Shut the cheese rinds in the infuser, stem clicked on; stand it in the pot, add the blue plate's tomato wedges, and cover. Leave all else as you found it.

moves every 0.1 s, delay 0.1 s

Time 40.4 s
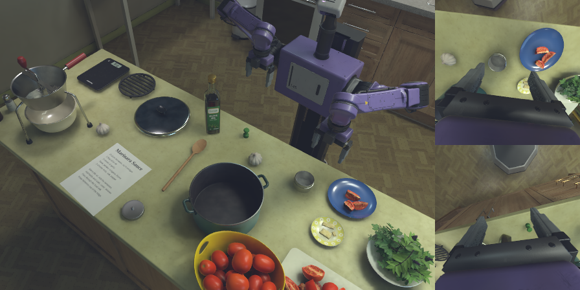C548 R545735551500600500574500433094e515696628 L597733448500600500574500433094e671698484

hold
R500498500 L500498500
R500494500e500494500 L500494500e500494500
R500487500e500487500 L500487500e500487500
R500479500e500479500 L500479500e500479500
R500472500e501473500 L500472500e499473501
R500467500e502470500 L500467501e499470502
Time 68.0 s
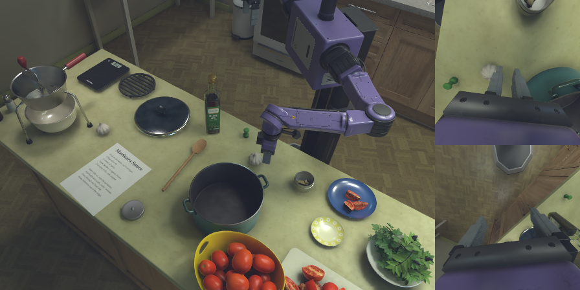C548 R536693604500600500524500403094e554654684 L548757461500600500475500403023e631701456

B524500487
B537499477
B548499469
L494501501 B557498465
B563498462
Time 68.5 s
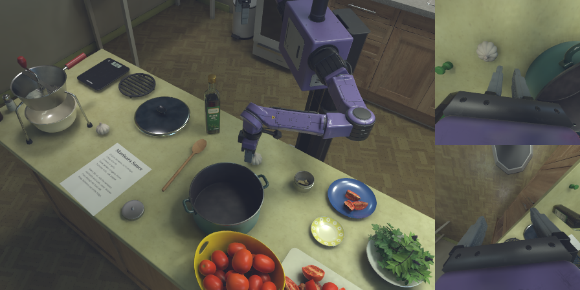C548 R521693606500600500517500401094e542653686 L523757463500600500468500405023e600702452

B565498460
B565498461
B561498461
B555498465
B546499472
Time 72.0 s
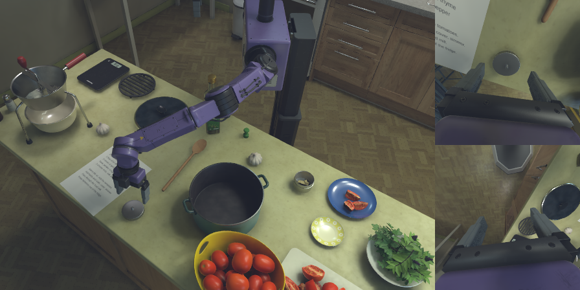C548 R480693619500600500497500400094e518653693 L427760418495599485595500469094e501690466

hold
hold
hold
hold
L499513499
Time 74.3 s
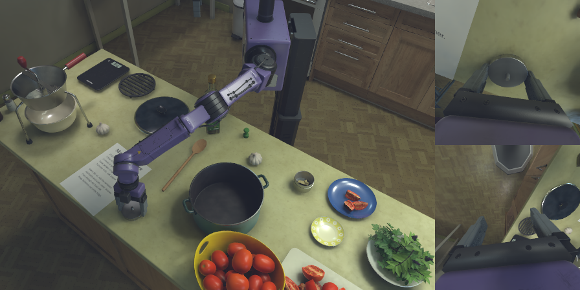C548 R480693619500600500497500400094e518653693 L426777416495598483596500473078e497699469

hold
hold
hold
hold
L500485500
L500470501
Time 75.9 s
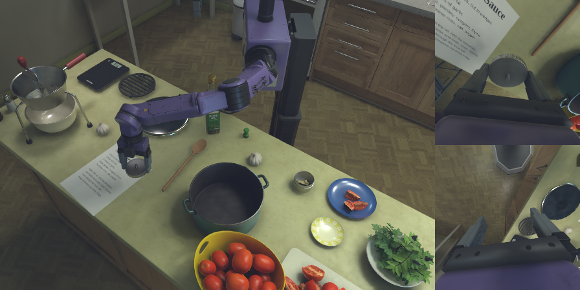C548 R480693619500600500497500400094e518653693 L431746446496598482599501483078e516678462

L509479549500495500500
L507484538e505488504
L505491523
L503496512
hold
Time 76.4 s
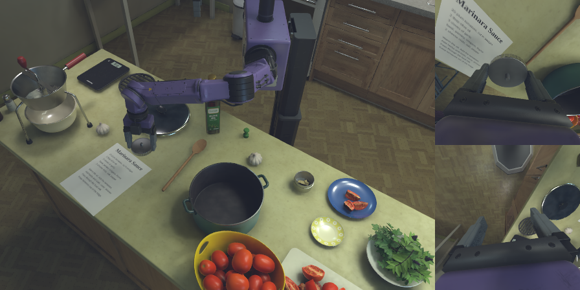C548 R480693620500600500497500400094e518653692 L434740460497598482599501487078e518673463

hold
hold
hold
B500500504
B500500514
B500500530
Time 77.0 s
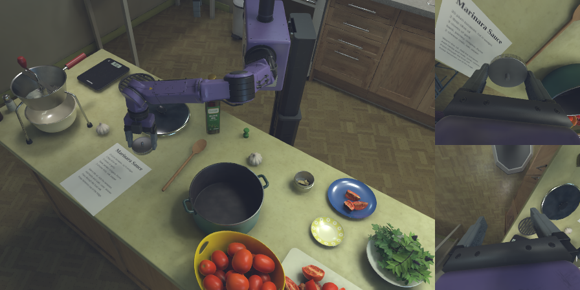C548 R479693619500600500499500400094e517653692 L436740459497598482599500489078e520673463

L501500498 B500500546
L502500497501499500500 B500500559
R501500497 B500500567
B500500572
R500500499 L501500500 B500500574
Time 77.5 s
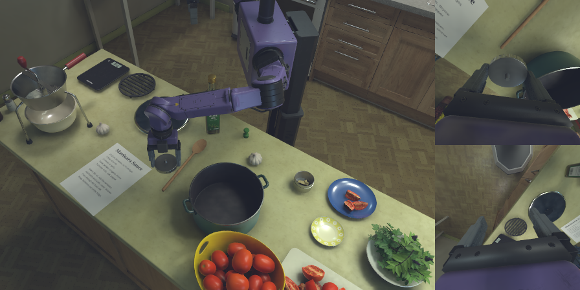C548 R474693600500600500520500402094e495653680 L465740435501598483599500511078e547673456

B500500571
B500500565
B500500555
B500500543
R500500502 L499499501 B500500527
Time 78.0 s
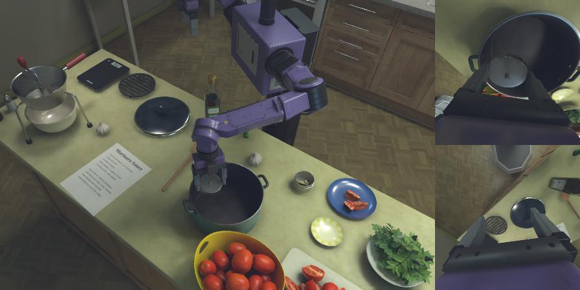C548 R473693579500600500541500409094e476653662 L501740417505599484595501532078e576673456

L498499502 B499500512
R499500503 L497499502499501499500 B492500506
B480500511
B466499521
L506497501500500501500 B453499529
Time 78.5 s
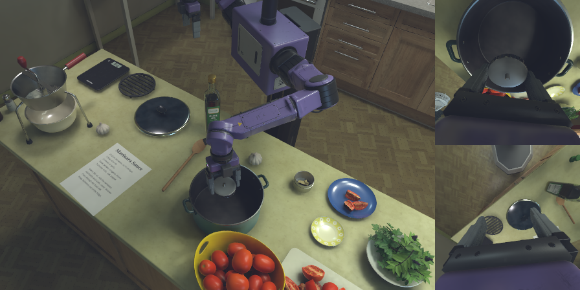C548 R478694579501600500545500411094e479653662 L514741417507598483593499536078e588672460

L508497501 B444498534
B438498537
B436498539
B438498536
B444498534
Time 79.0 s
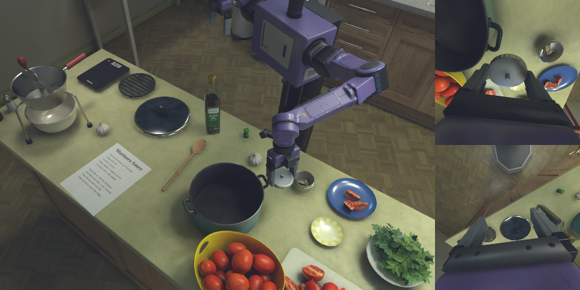C548 R510693583500600500557500418094e497653665 L566740428508598484588500548078e632673480

B454499529
B465499520
B479499512
L494502498
hold
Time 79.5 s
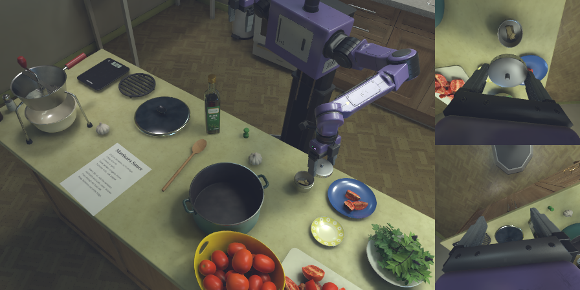C548 R525693587499600500562500422094e506653668 L592740436509598485584501554078e653673492

hold
hold
hold
L503498502
hold
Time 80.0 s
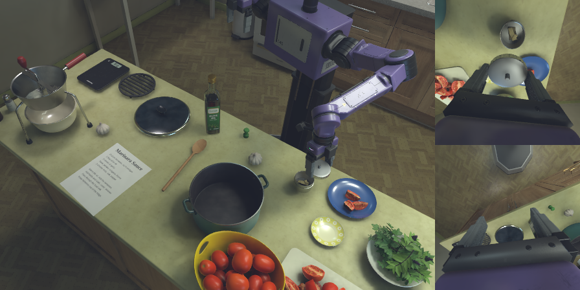C548 R524693587500600500562500422094e506653668 L590740436509598485584500554078e652672491

hold
hold
hold
hold
L502512502500496500500 B500500500
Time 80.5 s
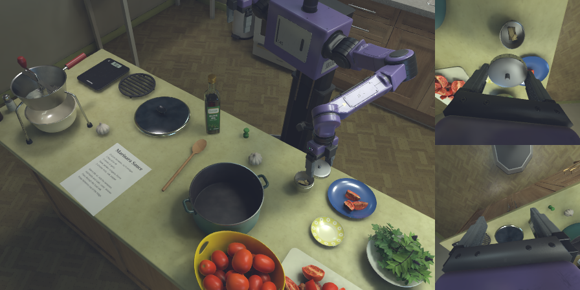C548 R523693587500600500562500422094e506653668 L590740436509598485584500554078e652672491

L503527503500492500500
L504542504500488500500
L505549503500486500500e496512494
L505545503500486500500e496512494
L505536503500489500500
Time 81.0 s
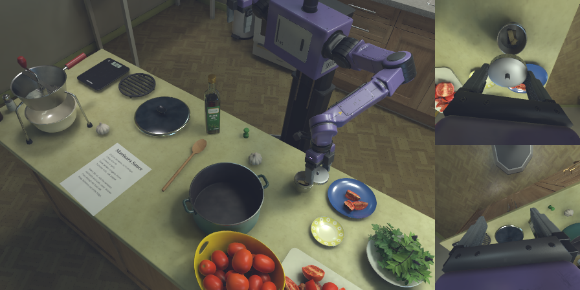C548 R523693587500600500562500422094e506654668 L591755437512598487575500566078e651675490

L503521503
hold
L500503501
hold
hold
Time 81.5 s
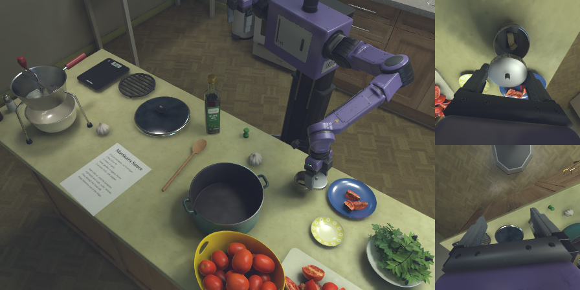C548 R523693587500600500562500422094e506653668 L592760437512598487572500570078e650677489

hold
L493504507503499504500
L486508513506499507500
L482511517508500508500
L482511516508500508500
L487509512
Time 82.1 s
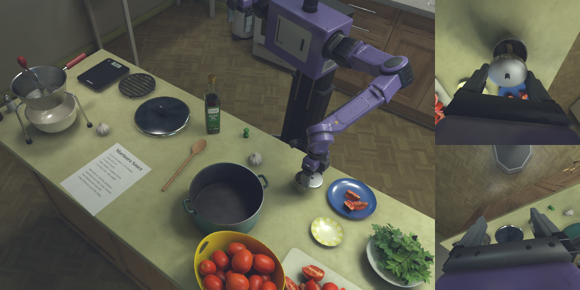C548 R523693587500600500562500422094e506653668 L587763442505600494571500570078e650678488

L492508508
L495505506
L495503505
L495501505
L495500505
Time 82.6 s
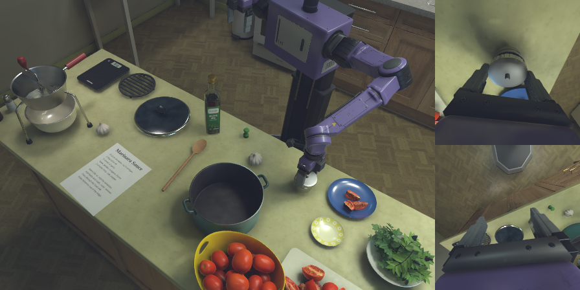C548 R523693587500600500562500422094e506653668 L584765444503600497571500570078e649679488

L496500505499500499500
L496501504497500497500e495497500
L497502503495500496500
L498504502494500494500
L499505501494500494500
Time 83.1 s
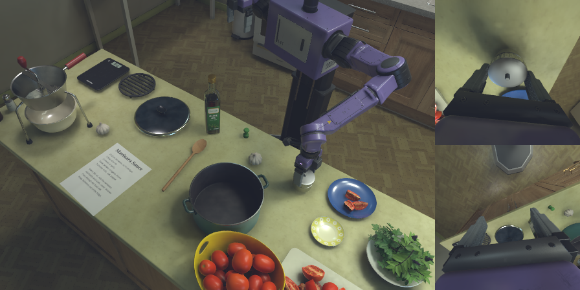C548 R523693587500600500562500422094e506653668 L583766446507600493571501570078e646677488

L500507501494500494500
hold
hold
L500502500
hold
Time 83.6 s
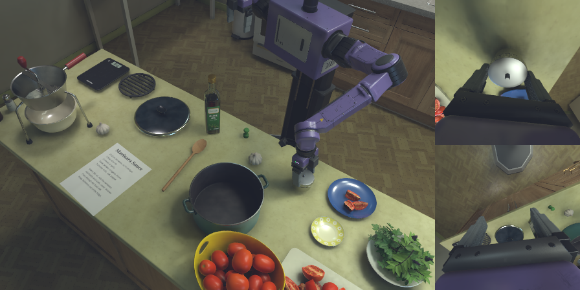C548 R523693587500600500562500422094e506653668 L583767446512599487571501570078e643675488

hold
hold
L500500500
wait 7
L500501500500500500512
L500502500
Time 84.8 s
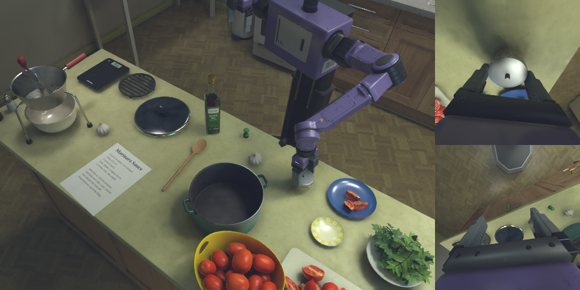C548 R523693587500600500562500422094e506653668 L583767446512599488571500570090e643675488

L500502500502500501500
L500502500505500504500
L500501501507500507500
L500501501509500509500
L499500501508500508500
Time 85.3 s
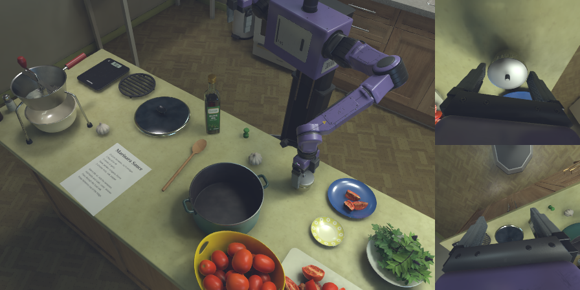C548 R523693587500600500562500422094e506653668 L583768446506600494571500570090e645678487

L500501500506500506500
L500501500504500504500
L500500500502500502500
hold
L500500500500500500460
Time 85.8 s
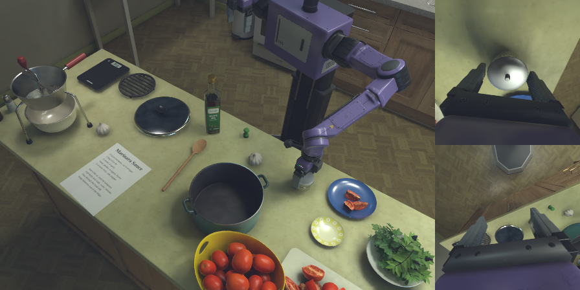C548 R523693587500600500562500422094e506653668 L583768446500600500571500570090e648680487

L500500500500500500460
L500500500500500500460
L500500500500500500490
L500500500500500500490
L500500500500500500490
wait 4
R504509486495497506500 L500504500
R508519471490494512500 L500508500500503500500
R512530455484491518500e493501475 L500509500500515500500e501508498
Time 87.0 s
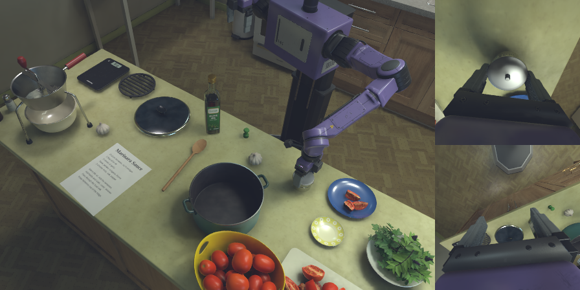C548 R524694585497600498563500422094e506653666 L583768446500600500571500570078e648680487

R514536444480489522500e493501469 L500509500500531500500e504512497
R516540437477487523500e494501463 L500510500500549500500e507515497
R518540433475486524500e498499458 L501510500500561500500e508516497
R520539433473486523500e501499454 L501510500500568500500e508517497
R521538433472485522500e504499449 L501510500500571500500e508517498
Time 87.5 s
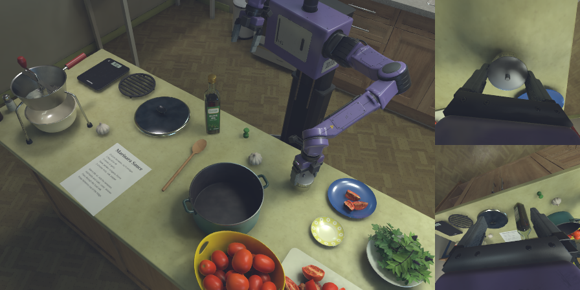C548 R529709564470591469573501432094e504653651 L582768446500600499597500525078e650684486

R522538433472485521500e507501444 L501510500500572500500e507516498
R523537433471485519500e511505438 L501510500500573500500e506514498
R525537434471485518500e513511432 L501510500500573500500e505513498
R525536435470485517500e515519428 L501510500500573500500e504513499
R526535436470485516500e517529426 L501510499500572499500e504512499
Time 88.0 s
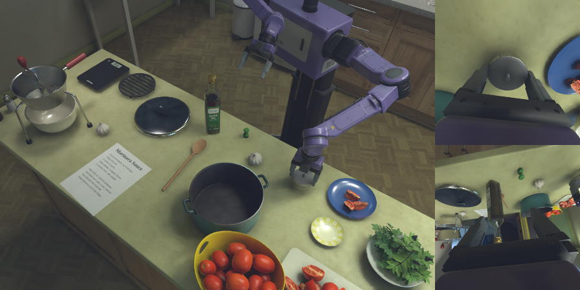C548 R537724538457561434584501446094e509655626 L582768446499600499575500434078e652689486

R526534439470485515500 L502510499500572499500
R523528449474487512500 L502510499500573499500
R519522461479490509500 L502510499500573499500
R513514475486493505500 L502510499500573499500
L502510499500572499500
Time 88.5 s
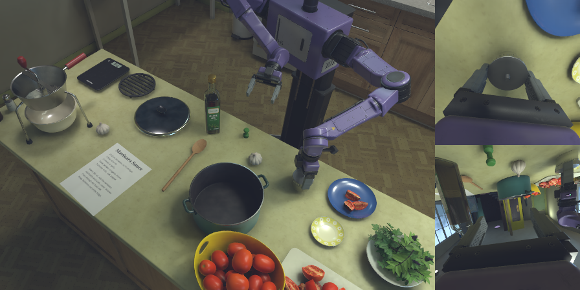C548 R545735518462527412592500461094e515668604 L582769447499600500486500401078e653692486

L502510499500572500500e502510499
L502510499500573500500e502510499
L502510498500573500500e502511499
L502510498500573500500
L502510498500573500500
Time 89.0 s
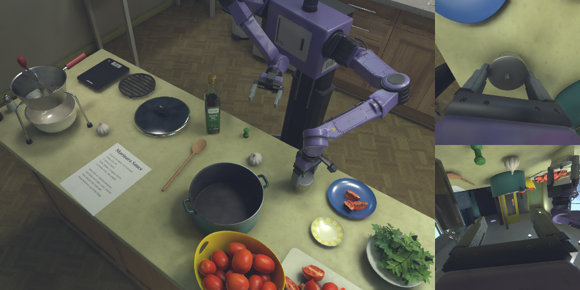C548 R547736516464522409593500463094e515669602 L582769447499600501410500457078e654694485

L502510498500573500500
L501510498500572500500
L501510498500571500500
L501510498500566500500
L501510498500557500500
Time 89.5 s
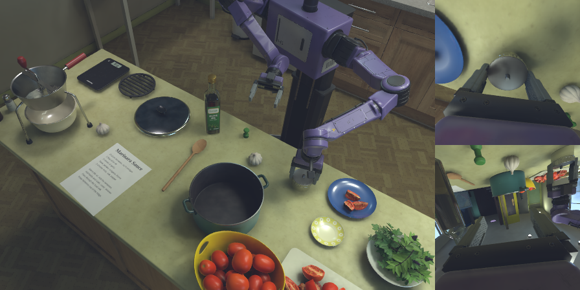C548 R547736516464522409593500463094e515669602 L582769447500600501414500550078e654695485

L501510498500540500500
hold
hold
hold
hold
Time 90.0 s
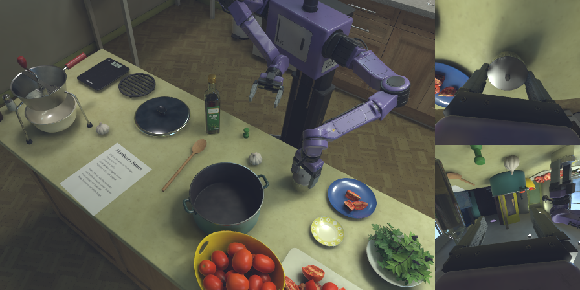C548 R547736516464522409593500463094e515669602 L583769447500600501443500582078e654696485

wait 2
R499501497
R499502496
R499502495
R499502495
hold
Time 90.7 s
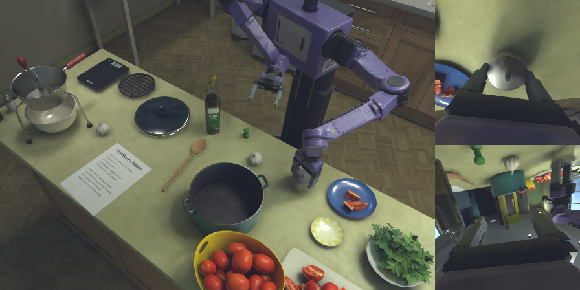C548 R547736516464522409593500463094e515669602 L583769447500600500443500582078e654696485

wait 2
L501495499
L500479500
L495454505500498500500e507494503
L489434514500494500500
L477437530500485500500
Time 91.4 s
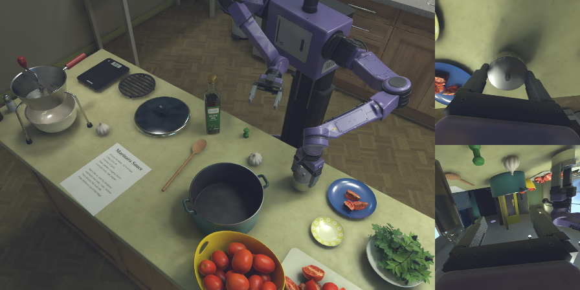C548 R546737514464523409593500463094e515669602 L582762447500600501442499582078e656694486

L465452544500477500500
L457469552500471500500
L453478556500468500500
L453481558500467500500
L453481559500466500500
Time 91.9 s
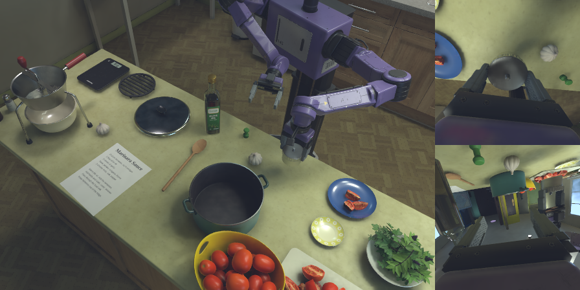C548 R546737514464522409593500463094e515669602 L568745464500600500419500558078e648685486

L454481560500466500500e461470504
R499500500 L453482559500466500500e458470507
R496502491 L453482558501467500500
R492505481 L455483555501468500500
R489507473 L462485548501473501500
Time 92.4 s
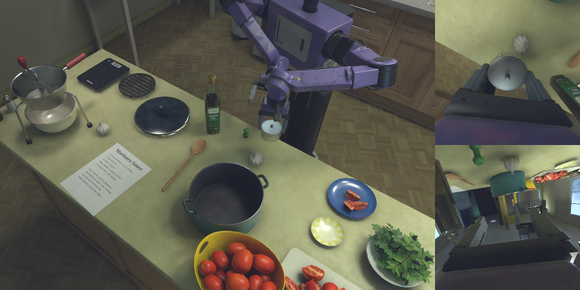C548 R546737513464522409593500463094e515670602 L549738487500600500401500516078e631672489

R488508469 L471489537500479501500
R487508467e499516491 L482493523500487501500
R488508467e496522491
R488508470e496521492
R490507474e499516493 L499499501
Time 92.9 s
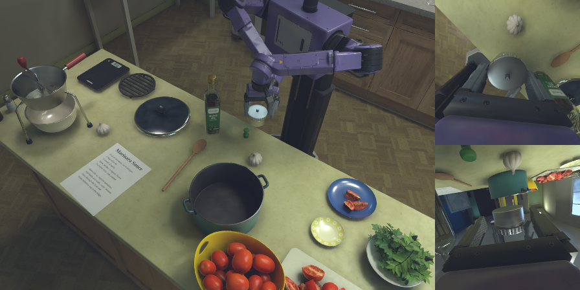C548 R541740501464522409593500463094e515676598 L540734499500600500400500492078e623667492

R493504483e501509495
R497502492500500500460
R499500498500500500460
R500500500500500500460
R501500500500500500490
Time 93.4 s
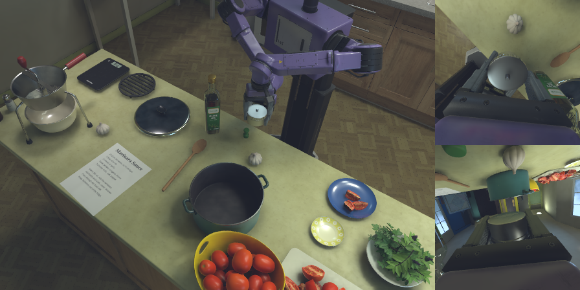C548 R539741495464522410593500463071e515679597 L540734499500600500400500492078e623666492

R501500500500500500490
R501500500500500500490
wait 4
L499500500500511500500
L499500500500524500500e500510494
L500500500500538500500
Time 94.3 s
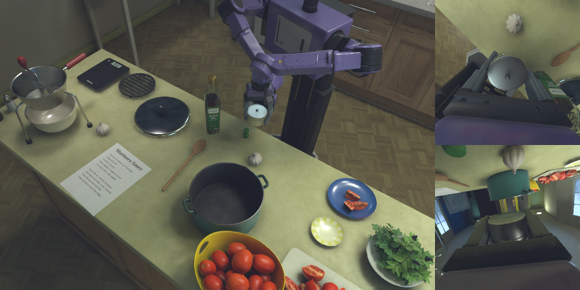C548 R538741495463522410593500462071e516679597 L540734499500600500400500501078e623667492

L500500500500547500500
L500500500500552500500
L500500500500554500500e501518491
L499500501500555500500
L499500501501555501500
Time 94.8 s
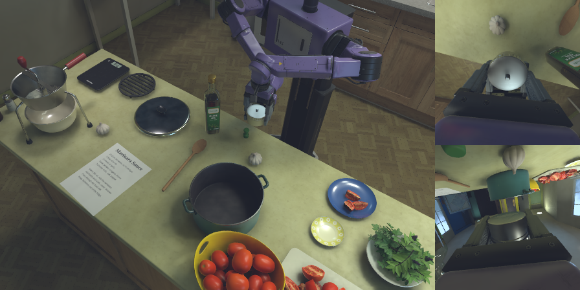C548 R538741495463522410593500462071e516679597 L540734499501600500423501564078e623673489

L499500500501551501500
L499500500501545501500
L500499500500535501500
R502500500 L500500501500528501500
L500499501500525500500
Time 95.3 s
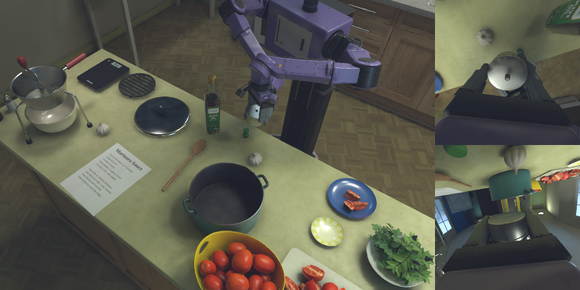C548 R538741495461522411592500460071e516679596 L540735499500600500467500594078e623678487

L500500501500525500500e500510497
L500499501500526500500
L500500501501526500500
L500499502501523500500
L500500502501520500500
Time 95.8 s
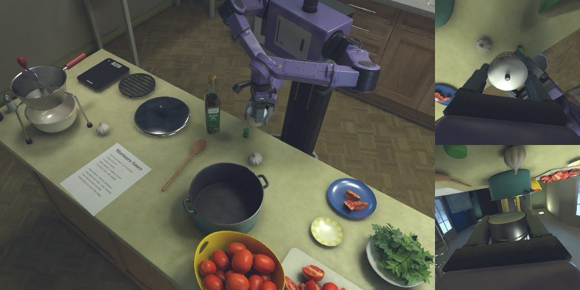C548 R538742496460522411591500459070e516679596 L540735499500600500495501600078e623680486

L500499502501516500500
L500499502501512500500
hold
hold
hold
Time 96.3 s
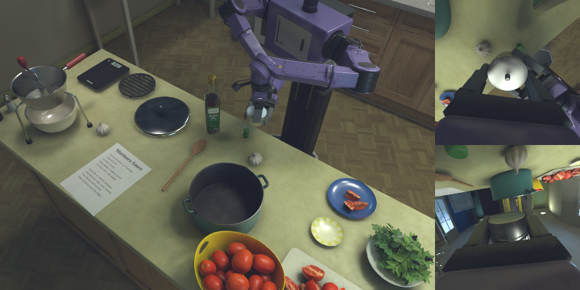C548 R538741496459522411591500458070e516679596 L540735499500600500505500600078e622681486

hold
R501500498500497500500 L500500501501503500500
R500501498500499500524 L500500501501500500500
R500501498500500500500
L500500499
hold
R501499502
